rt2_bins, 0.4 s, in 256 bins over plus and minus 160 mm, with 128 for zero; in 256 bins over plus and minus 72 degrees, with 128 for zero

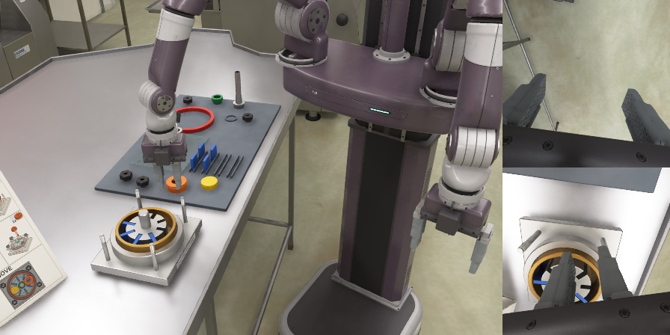R 451 -308 938, 1 0 -100, -61 79 -1, 30. L 377 312 993, 0 0 -100, 0 100 0, 94. Base. Camera 1091 439 1630, -65 -51 -56, -60 80 -3

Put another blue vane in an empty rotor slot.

0 84 109 118 128 128 101 174 128 128 128 128 128 128 0 128 128 128
